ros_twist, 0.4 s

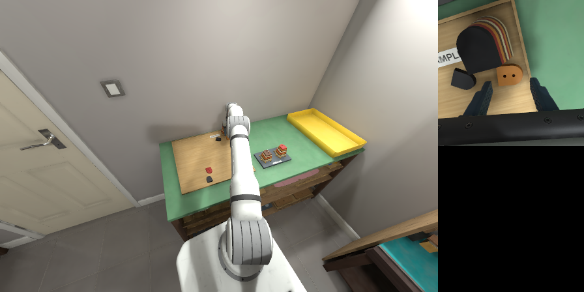R 739 -319 855, 0 0 -100, -26 -97 0, 57. Base. Head -25 45. Camera -2 116 1578, 64 -30 -71, -42 -91 0

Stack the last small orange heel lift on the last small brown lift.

twist: {linear: {x: 0.010, y: 0.005, z: -0.006}, angular: {x: 0.00, y: 0.00, z: 0.00}}
gripper: {position: 0.057}
cmd_vel: {linear: {x: 0.000, y: 0.000}, angular: {z: 0.000}}
head: {pan: 0.00, tilt: 0.00}
